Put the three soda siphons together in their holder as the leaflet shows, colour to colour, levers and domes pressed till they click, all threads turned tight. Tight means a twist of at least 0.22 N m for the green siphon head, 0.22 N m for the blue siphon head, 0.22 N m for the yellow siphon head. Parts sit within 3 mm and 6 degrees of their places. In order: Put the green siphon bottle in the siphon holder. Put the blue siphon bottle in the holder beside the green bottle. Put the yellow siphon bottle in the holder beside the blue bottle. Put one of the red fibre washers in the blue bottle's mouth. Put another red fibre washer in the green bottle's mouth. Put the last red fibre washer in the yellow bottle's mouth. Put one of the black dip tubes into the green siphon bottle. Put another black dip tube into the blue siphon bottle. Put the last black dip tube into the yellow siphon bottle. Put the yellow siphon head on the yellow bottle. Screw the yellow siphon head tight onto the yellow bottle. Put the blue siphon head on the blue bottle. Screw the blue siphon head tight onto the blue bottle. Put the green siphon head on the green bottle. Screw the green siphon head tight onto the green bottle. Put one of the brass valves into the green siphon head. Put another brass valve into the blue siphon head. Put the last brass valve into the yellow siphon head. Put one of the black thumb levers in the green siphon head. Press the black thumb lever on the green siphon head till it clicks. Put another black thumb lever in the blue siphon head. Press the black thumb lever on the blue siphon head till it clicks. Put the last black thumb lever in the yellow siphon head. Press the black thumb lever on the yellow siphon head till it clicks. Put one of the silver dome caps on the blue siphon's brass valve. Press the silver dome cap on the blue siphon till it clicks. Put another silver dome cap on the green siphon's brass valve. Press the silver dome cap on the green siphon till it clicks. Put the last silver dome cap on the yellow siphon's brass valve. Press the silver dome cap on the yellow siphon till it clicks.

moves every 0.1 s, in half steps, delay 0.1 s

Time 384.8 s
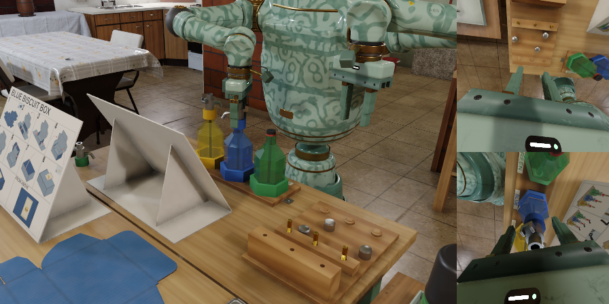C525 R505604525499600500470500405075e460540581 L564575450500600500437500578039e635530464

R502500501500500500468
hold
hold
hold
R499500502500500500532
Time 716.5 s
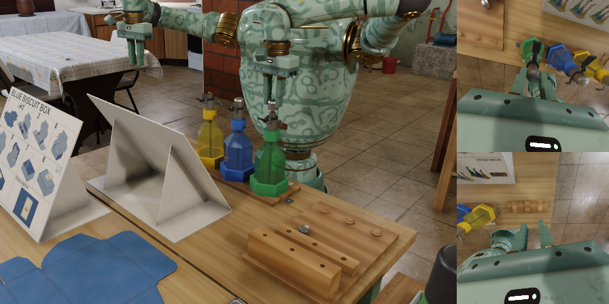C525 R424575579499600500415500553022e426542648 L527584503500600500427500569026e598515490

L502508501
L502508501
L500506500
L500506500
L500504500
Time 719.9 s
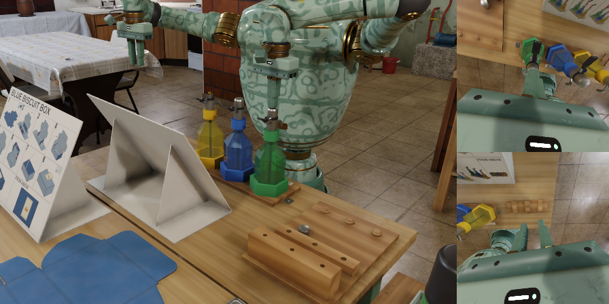C525 R424575579499600500415500553022e426542648 L527585503500600500427500569000e598516490

L501522498
L500524500
L501528498
L501530498
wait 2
L502512501
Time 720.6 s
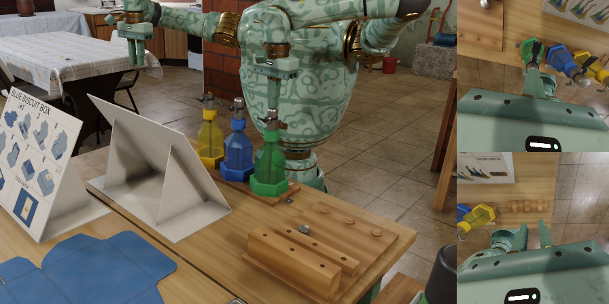C525 R424575580499600500415500553022e426542648 L527585503499600500427500569000e598516489

L502496501500500500500
L500486503
L500478503
L502484501
hold
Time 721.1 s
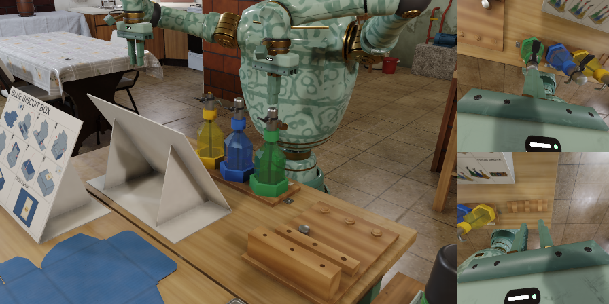C525 R424575579499600500415500553022e426542648 L527582504499600499427500569000e598515490

hold
hold
L507496480
L513494458
L520512438
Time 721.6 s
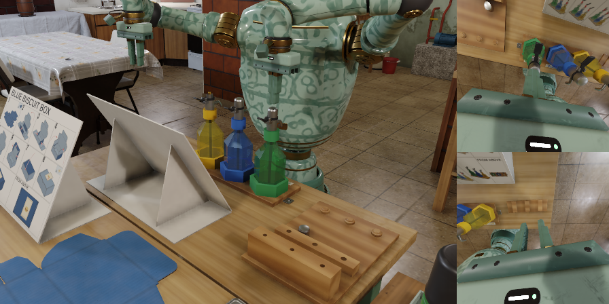C525 R424575579499600500415500553022e426542648 L528582501500600500428500569000e599515490

L524534426
L522556422
L523570425
L521578427
L521578427500500500540
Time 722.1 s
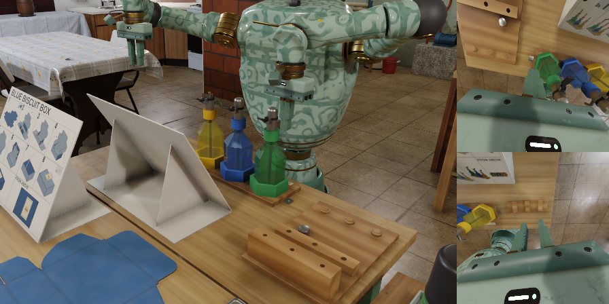C525 R424575579499600500415500553022e426542648 L534595481500600500428500569000e606525485

L521576427500500500540
L521578427498500499530
L521578427
L521578427
L519576430
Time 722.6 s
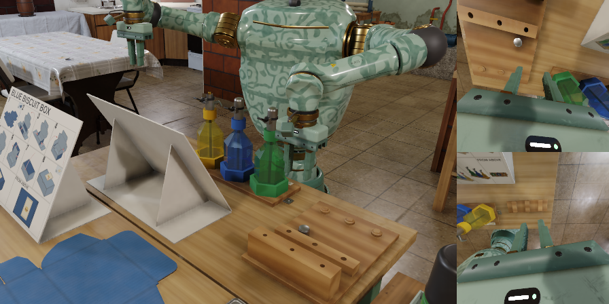C525 R424575579499600500415500553022e426542648 L540616461501600501428500569042e608541481

L518574439
L512566457
L505554476
L500536490
L500520497
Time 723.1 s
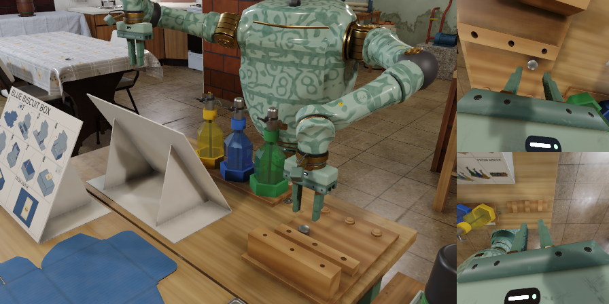C525 R424575579499600500415500553022e426542648 L544634450501600501428500569042e605553480

hold
hold
hold
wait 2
L498514499
L498526499e490510500
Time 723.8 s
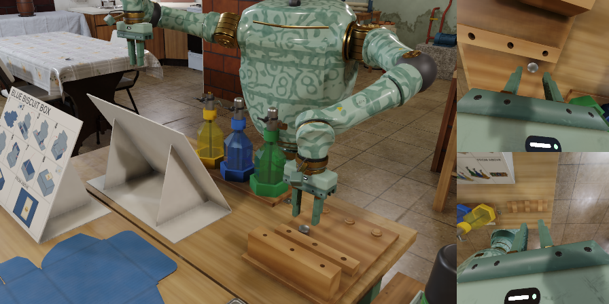C525 R424575579499600500415500553022e426542648 L544635449500600500428500569042e605555480

L498530499e492514501
L500528497e492514501
L503522500
L502514501
L500508500
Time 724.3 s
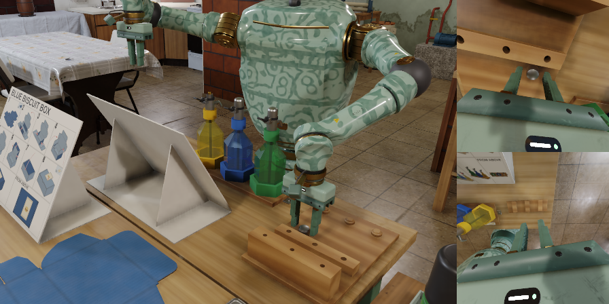C525 R424575579499600500415500553022e426542648 L544643449500600500428500569042e602558480

hold
hold
L500500503499500502460
L500500503499500502460
L500498500500500500463
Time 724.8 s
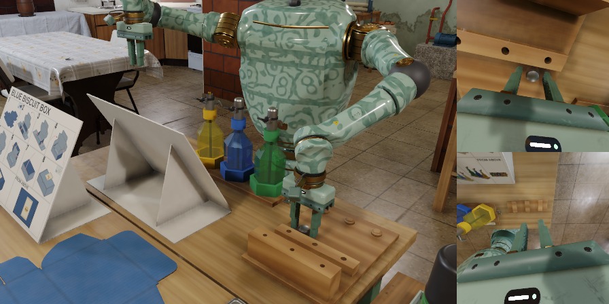C525 R424575579499600500415500553022e426542648 L543644449500600500428500569037e602559481

hold
hold
L502500501
hold
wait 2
L499478502
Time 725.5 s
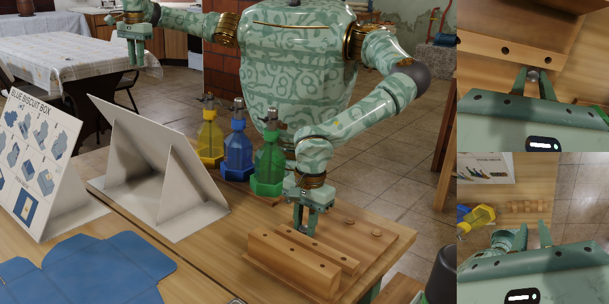C525 R424575579499600500415500553022e426542648 L544644449500600500428500569025e602559481

L498454503
L491432509
L481422516
L459426532
L441434546
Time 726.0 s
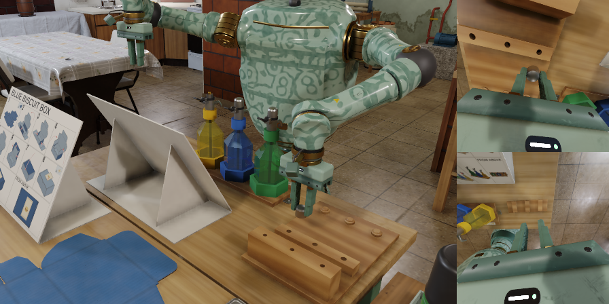C525 R424575579499600500415500553022e426542648 L540629451500600499428500569025e604552480

L434438556e455458504
L435440562e455456507
L439440567e460454511
L445440569
L448440571
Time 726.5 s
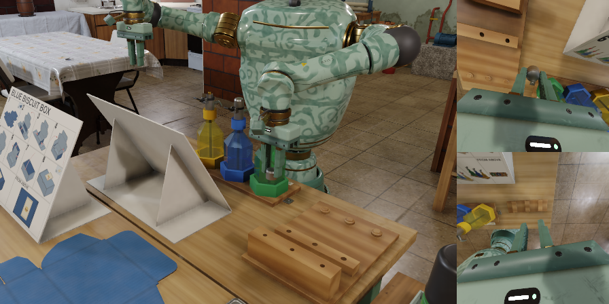C525 R424575579499600500415499553022e426542648 L523613467500600499428501569025e593541482

L453442575503502500500
L455442579
L461442578
L461440581
L463440582
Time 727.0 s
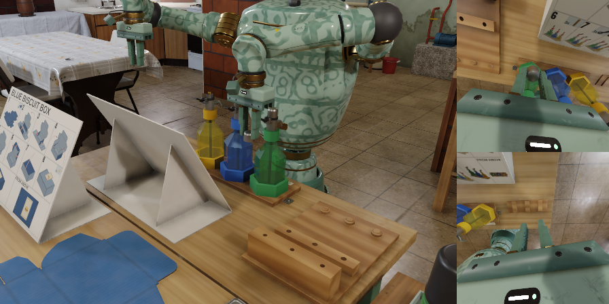C525 R424575579499600500415499553022e426542648 L510597487500600500428500569025e583529486

L465442581
L467444582
L467452590
L466464594
L463472594
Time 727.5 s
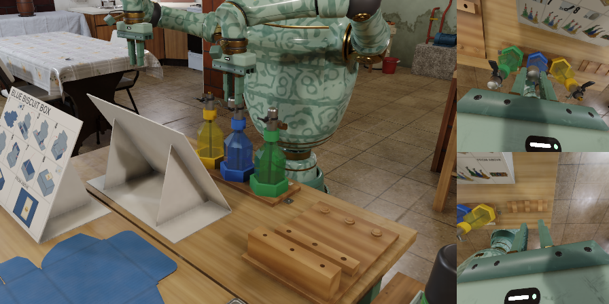C525 R424575579499600500415499553022e426542648 L501583510500600500428500569025e573517495

L462476596
L459478597
L459478594
L460482585
L465490571e456508537
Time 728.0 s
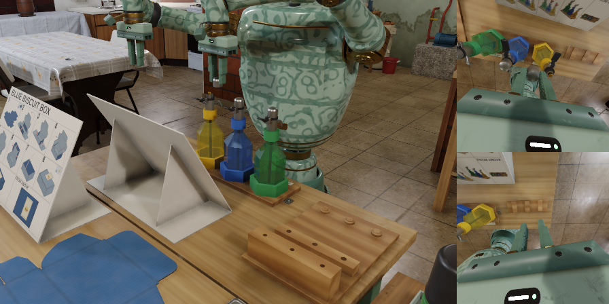C525 R424575579499600500415499553022e426542648 L491577533501600500428500569025e559511509

L475508551e461528516
L483522530e473536500
L493522512e485528494
L499516504
hold
